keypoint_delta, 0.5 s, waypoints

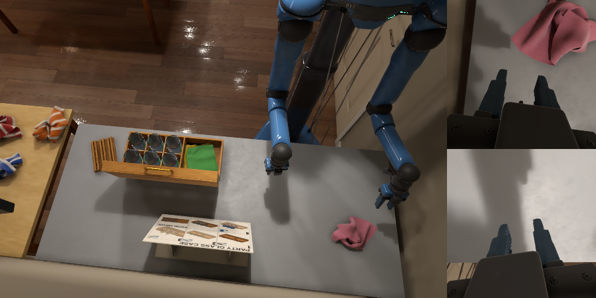R 226 1293 435, 0 100 0, -100 0 -9, 34. L 694 1285 277, -3 94 -34, -100 0 9, 41. Base. Camera 2255, 0 92 39, 100 0 0

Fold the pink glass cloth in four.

R498499502 L497498502501500500501499500 B524533501
